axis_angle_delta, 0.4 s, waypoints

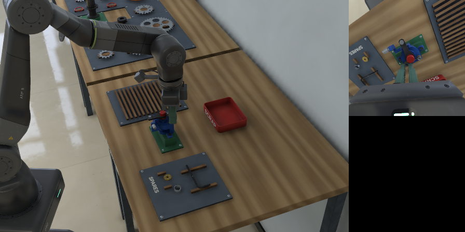R 532 178 84, 0 0 -100, -3 100 0, 9. Base. Camera 662 -853 941, -9 77 -63, 100 8 -5

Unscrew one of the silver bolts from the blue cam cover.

position: 0.0 0.2 -0.1; rotation: 0.00 0.01 1.00 15.8; gripper: 2.4
base: 0.0 0.0 0.0
